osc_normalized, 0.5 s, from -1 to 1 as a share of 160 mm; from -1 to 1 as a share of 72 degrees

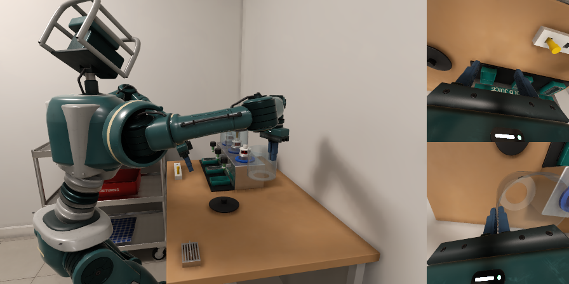R 531 -365 207, 0 0 -100, 32 95 0, 4. L 454 19 101, 26 -22 -94, 63 78 0, 76. Base. Camera -314 -783 504, 74 63 -25, 65 -76 0

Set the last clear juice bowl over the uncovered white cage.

[0.205, 0.419, 0.559, -0.002, 0.000, -0.178, 0.99, 0.000, 0.000, 0.000, 0.000, 0.000, 0.000, -0.38, 0.000, 0.000, 0.000]
